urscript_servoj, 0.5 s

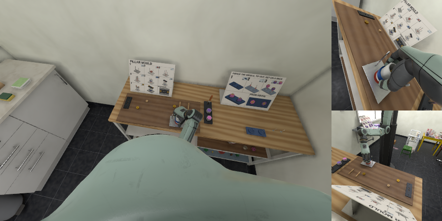R joints 38 4 96 30 -78 -55, 513 -194 82, 0 0 -100, 96 29 0, 51, tips 20 21 148, 27 91 150, 5 91 150, -16 85 146. Torso joints 799. Camera 97 -13 943, 51 -10 -86, -19 -98 0
servoj([0.6568, 0.0657, 1.6799, 0.5213, -1.3675, -0.9564])
rq_move(142)
set_thumb([0.020, 0.021, 0.148])
set_index([0.027, 0.091, 0.150])
set_middle([0.005, 0.091, 0.150])
set_ring([-0.016, 0.085, 0.146])
set_torso([0.799])

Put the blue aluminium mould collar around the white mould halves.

servoj([0.6570, 0.0646, 1.6377, 0.5263, -1.3299, -0.9789])
rq_move(176)
set_thumb([0.021, 0.034, 0.146])
set_index([0.027, 0.083, 0.149])
set_middle([0.005, 0.087, 0.149])
set_ring([-0.016, 0.086, 0.146])
